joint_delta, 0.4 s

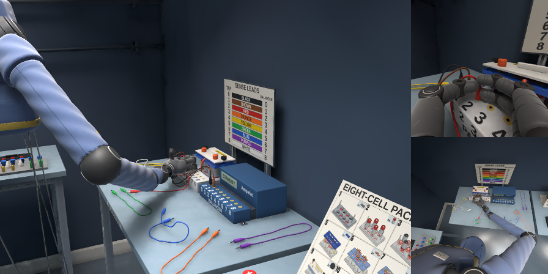R joints 31 45 -77 98 24 3 137, 786 -60 83, 73 68 -5, 68 -74 0, 0, tips 0 -12 159, 15 3 158, -15 12 160. Torso joints 931. Base. Camera 89 -1854 690, 39 89 -25, 91 -41 -2

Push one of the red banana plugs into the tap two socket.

R505506491510505494503514t500490500i500517502m500509500 B500500500
